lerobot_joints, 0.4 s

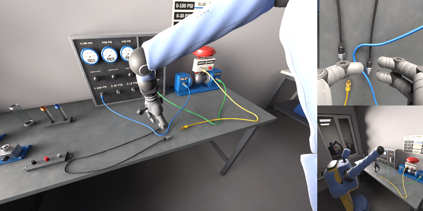R joints 126 15 -117 122 -69 17 161, 614 -29 58, 10 -17 -98, 86 50 0, 25, tips 0 -25 158, 15 23 160, -15 23 160. Torso joints 556. Base. Head -3 36. Camera 144 -7 523, 80 -4 -59, -5 -100 0
{"j1.pos": 126.0, "j2.pos": 15.1, "j3.pos": -117.4, "j4.pos": 122.4, "j5.pos": -68.9, "j6.pos": 16.8, "j7.pos": 160.9, "grip.pos": 17, "thumb_x.pos": 0.0, "thumb_y.pos": -24.6, "thumb_z.pos": 158.5, "index_x.pos": 15.2, "index_y.pos": 23.3, "index_z.pos": 159.9, "middle_x.pos": -15.2, "middle_y.pos": 22.9, "middle_z.pos": 159.7, "t1.pos": 555.7, "forward.pos": 0.0, "left.pos": 0.0, "turn_left.pos": 0.0, "pan.pos": -2.9, "tilt.pos": 36.0}

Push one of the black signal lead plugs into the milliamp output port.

{"j1.pos": 126.3, "j2.pos": 16.5, "j3.pos": -118.6, "j4.pos": 122.7, "j5.pos": -69.7, "j6.pos": 15.3, "j7.pos": 158.2, "grip.pos": 17, "thumb_x.pos": 0.0, "thumb_y.pos": -25.1, "thumb_z.pos": 158.6, "index_x.pos": 15.2, "index_y.pos": 23.9, "index_z.pos": 160.4, "middle_x.pos": -15.2, "middle_y.pos": 22.3, "middle_z.pos": 159.6, "t1.pos": 555.7, "forward.pos": 0.1, "left.pos": 0.0, "turn_left.pos": 0.0, "pan.pos": -2.8, "tilt.pos": 36.0}
